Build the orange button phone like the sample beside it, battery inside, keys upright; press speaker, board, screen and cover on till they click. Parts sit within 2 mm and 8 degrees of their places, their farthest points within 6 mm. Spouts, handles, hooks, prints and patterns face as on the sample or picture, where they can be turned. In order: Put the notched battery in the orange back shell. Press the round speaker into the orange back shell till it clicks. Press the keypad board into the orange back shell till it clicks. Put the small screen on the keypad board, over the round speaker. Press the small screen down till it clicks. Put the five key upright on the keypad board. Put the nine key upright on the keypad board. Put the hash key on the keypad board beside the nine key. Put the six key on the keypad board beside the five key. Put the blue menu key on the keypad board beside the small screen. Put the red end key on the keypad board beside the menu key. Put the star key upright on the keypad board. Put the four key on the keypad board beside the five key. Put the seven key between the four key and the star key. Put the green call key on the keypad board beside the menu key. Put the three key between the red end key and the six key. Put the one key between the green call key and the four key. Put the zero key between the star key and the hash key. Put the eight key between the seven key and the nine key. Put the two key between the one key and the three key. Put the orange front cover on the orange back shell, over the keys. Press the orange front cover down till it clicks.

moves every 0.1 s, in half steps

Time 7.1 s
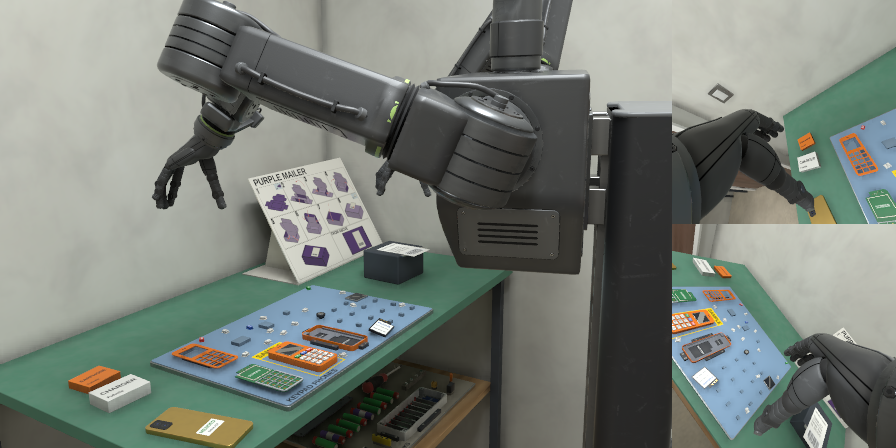C513 R536564590500600500405500532081t513490603i518589604m503590605r489590602l476588586e600463560 L444553521500600500595500468080t513510603i518411604m503410605r489410602l476412586e471495438

R501498497 L501498497
B501497498
B502490494
B504479487
L504500505 B507469481
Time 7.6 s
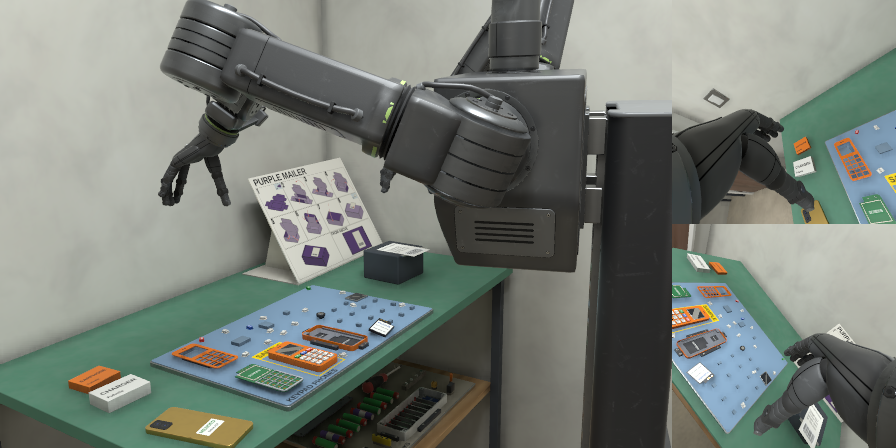C513 R540564595500600500406500535081t513490603i518589604m503590605r489590602l476588586e602463564 L446553529500600500594500466080t513510603i518411604m503410605r489410602l476412586e471495445

B509460476
B510454472
B511448468
B511445466
B511444465
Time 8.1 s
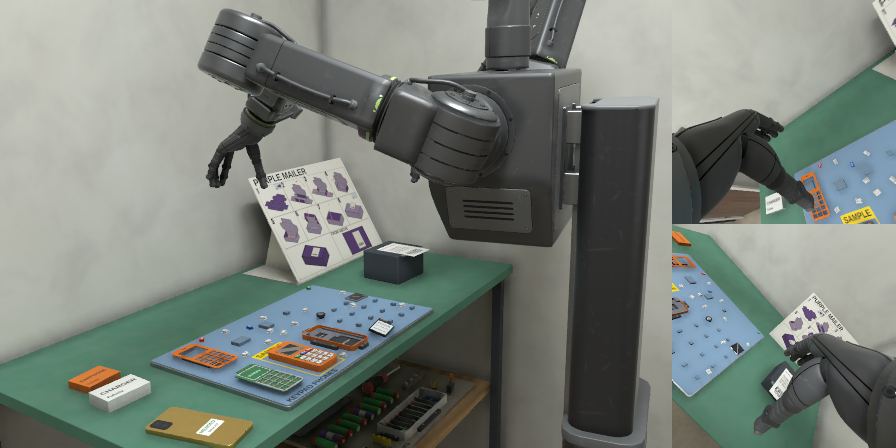C513 R560564627500600500411500545081t513490603i518589604m503590605r489590602l476588586e616463586 L458553572500600500589500455080t513510603i518411604m503410605r489410602l476412586e473495482

B511446466
B510448468
B509453471
B508460475
B507469480
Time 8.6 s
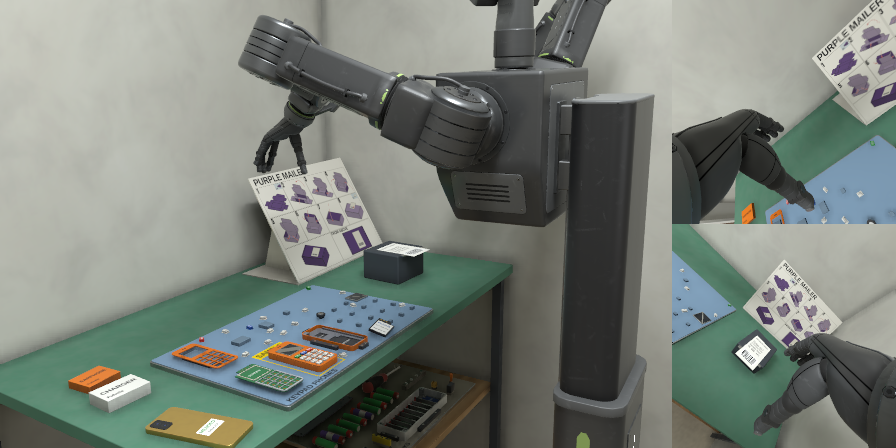C513 R582565654500600499416500555081t513490603i518589604m503590605r489590602l476588586e635463607 L476553610500600499584500446080t513510603i518411604m503410605r489410602l476412586e480495520

B505478487
B503488493
hold
hold
hold
